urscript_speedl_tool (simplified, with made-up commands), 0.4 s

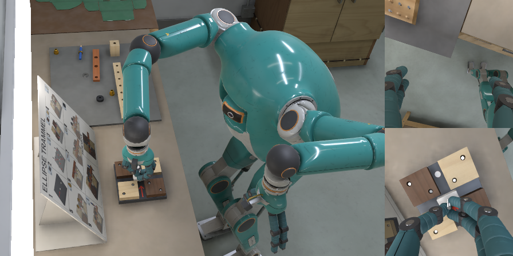R -40 1277 992, 4 99 15, 98 -1 -19, 0, tips 0 -6 145, 12 8 146, -12 4 145. L 274 1101 729, 0 100 0, -46 0 89, 126, tips 0 75 145, 12 -74 147, -12 -74 147. Base. Camera 1339, 7 73 68, 100 -9 0

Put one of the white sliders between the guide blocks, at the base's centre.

right: speedl(in_tool([0.010, -0.003, 0.018, -0.09, -0.20, 0.02]), a=5)
right: rq_move(254)
right: set_thumb([0.000, 0.000, 0.000])
right: set_index([0.000, 0.000, 0.000])
right: set_middle([0.000, 0.000, 0.000])
left: speedl(in_tool([0.000, 0.000, 0.000, 0.00, 0.00, 0.00]), a=5)
left: rq_move(0)
left: set_thumb([0.000, 0.000, 0.000])
left: set_index([0.000, 0.000, 0.000])
left: set_middle([0.000, 0.000, 0.000])
set_base([0.000, 0.000, 0.000])
